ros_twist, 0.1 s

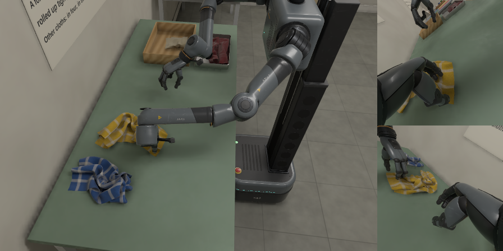R 549 129 125, 9 18 -98, 93 33 14, 34, tips 17 22 123, 26 72 125, 6 72 125, -13 40 67. L 589 408 34, 2 -6 -100, -18 98 -7, 52, tips 17 -12 123, 27 -82 125, 6 -81 125, -13 -40 67. Base. Camera 391 1151 963, 5 -68 -73, -100 -8 1

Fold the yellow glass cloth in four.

right_twist: {linear: {x: 0.000, y: 0.000, z: 0.000}, angular: {x: 0.00, y: 0.00, z: 0.00}}
right_gripper: {position: 0.035}
right_thumb: {thumb_x: 0.000, thumb_y: 0.000, thumb_z: 0.000}
right_index: {index_x: 0.000, index_y: 0.000, index_z: 0.000}
right_middle: {middle_x: 0.000, middle_y: 0.000, middle_z: 0.000}
right_ring: {ring_x: 0.000, ring_y: 0.000, ring_z: 0.000}
left_twist: {linear: {x: -0.016, y: 0.004, z: -0.018}, angular: {x: 0.05, y: 0.01, z: -0.57}}
left_gripper: {position: 0.052}
left_thumb: {thumb_x: 0.000, thumb_y: 0.000, thumb_z: 0.000}
left_index: {index_x: 0.000, index_y: 0.000, index_z: 0.000}
left_middle: {middle_x: 0.000, middle_y: 0.000, middle_z: 0.000}
left_ring: {ring_x: 0.000, ring_y: 0.000, ring_z: 0.000}
cmd_vel: {linear: {x: 0.000, y: 0.000}, angular: {z: 0.00}}
